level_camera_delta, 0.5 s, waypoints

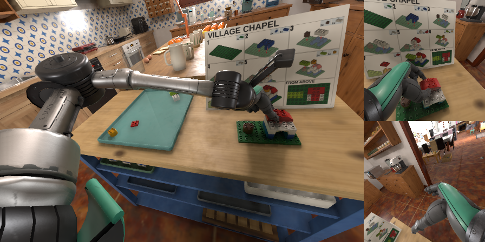R 452 -78 -18, 9 54 84, 99 1 -11, 96, tips 15 -12 123, 21 106 124, 4 106 125, -13 107 122, -28 104 102. L 216 278 315, 63 77 -13, -21 1 -98, 14, tips 15 -27 124, 15 -68 125, 7 -44 63, -10 -42 56, -22 -42 51. Base. Head 38 25. Camera 346, -12 63 77, 98 19 0

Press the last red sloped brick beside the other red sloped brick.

R500500500 L502504501500500500486t502478493i503523492m500500500r500500501l500500500 B500500500
